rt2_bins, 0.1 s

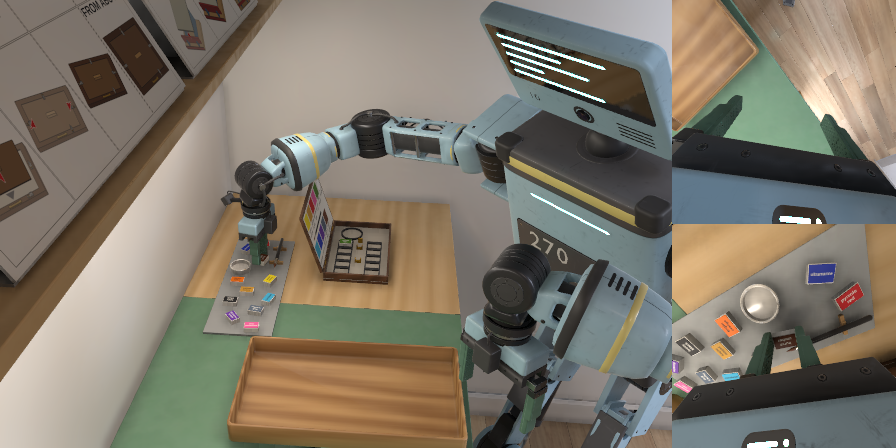R 443 -614 44, -2 -1 -100, -79 -62 2, 31. L 470 168 243, 0 0 -100, 0 100 0, 110. Base. Camera 1054 619 949, -48 -71 -51, -83 56 1

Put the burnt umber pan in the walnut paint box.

0 123 129 143 129 127 136 255 128 128 128 128 128 128 0 128 128 128
